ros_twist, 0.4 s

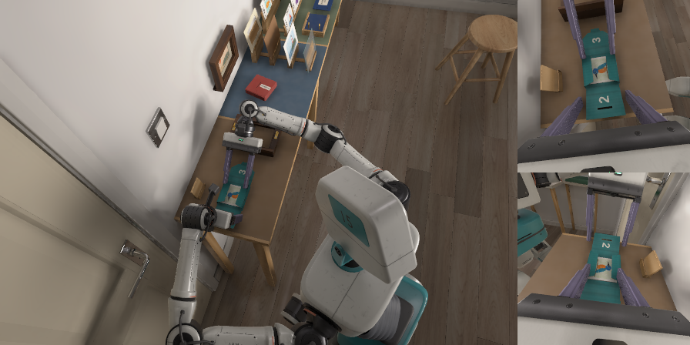R 525 -47 38, -27 77 -58, 94 33 0, 64. L 485 69 38, 14 -39 -91, -94 -33 0, 102. Base. Camera 40 296 1151, 35 -33 -88, -80 -59 -10

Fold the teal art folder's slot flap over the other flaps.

right_twist: {linear: {x: 0.000, y: 0.000, z: 0.000}, angular: {x: 0.01, y: 0.00, z: 0.00}}
right_gripper: {position: 0.067}
left_twist: {linear: {x: -0.044, y: 0.127, z: 0.004}, angular: {x: 0.02, y: 0.01, z: -0.02}}
left_gripper: {position: 0.051}
cmd_vel: {linear: {x: 0.000, y: 0.000}, angular: {z: 0.000}}
